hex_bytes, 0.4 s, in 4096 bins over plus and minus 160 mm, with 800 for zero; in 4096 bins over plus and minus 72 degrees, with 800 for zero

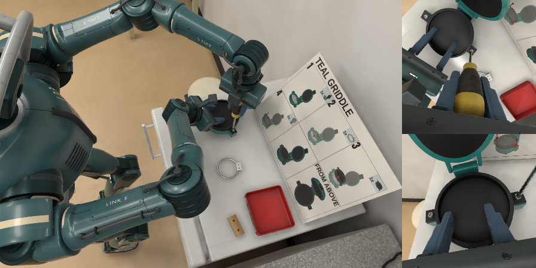R 87 834 478, 62 69 38, 52 0 -85, 46. L 132 694 420, 1 100 -1, 82 -1 -57, 29. Base. Camera 1743, 4 90 43, 100 -4 0

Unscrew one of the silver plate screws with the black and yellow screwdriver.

8008008008008008009597FC8687FE805804273FEF800800800
